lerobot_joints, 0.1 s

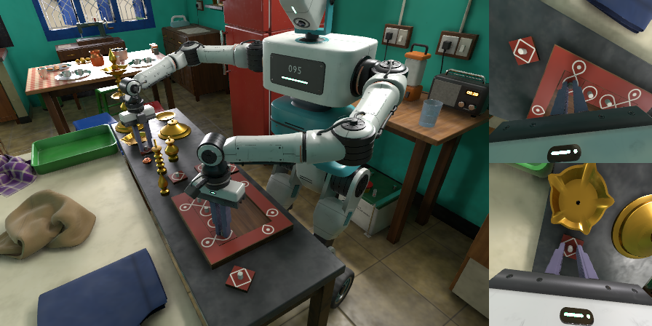R joints 86 76 -99 79 -88 78 -83, 438 -544 25, 0 0 -100, -100 7 0, 30. L joints 83 16 -91 71 -95 86 -105, 540 75 38, 0 0 -100, 34 -94 0, 12. Torso joints 333. Base. Camera 885 550 634, -57 -62 -55, -71 70 -5
{"right_j1.pos": 86.1, "right_j2.pos": 75.9, "right_j3.pos": -98.7, "right_j4.pos": 78.6, "right_j5.pos": -88.4, "right_j6.pos": 77.5, "right_j7.pos": -83.5, "right_grip.pos": 23, "left_j1.pos": 83.2, "left_j2.pos": 15.9, "left_j3.pos": -90.6, "left_j4.pos": 70.6, "left_j5.pos": -95.4, "left_j6.pos": 85.7, "left_j7.pos": -105.0, "left_grip.pos": 9, "t1.pos": 333.2, "forward.pos": 0.0, "left.pos": 0.0, "turn_left.pos": 0.0}

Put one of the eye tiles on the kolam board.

{"right_j1.pos": 86.1, "right_j2.pos": 75.9, "right_j3.pos": -98.7, "right_j4.pos": 78.6, "right_j5.pos": -88.4, "right_j6.pos": 77.5, "right_j7.pos": -83.5, "right_grip.pos": 7, "left_j1.pos": 83.2, "left_j2.pos": 15.9, "left_j3.pos": -90.6, "left_j4.pos": 70.6, "left_j5.pos": -95.4, "left_j6.pos": 85.6, "left_j7.pos": -105.0, "left_grip.pos": 23, "t1.pos": 333.2, "forward.pos": 0.0, "left.pos": 0.0, "turn_left.pos": 0.0}
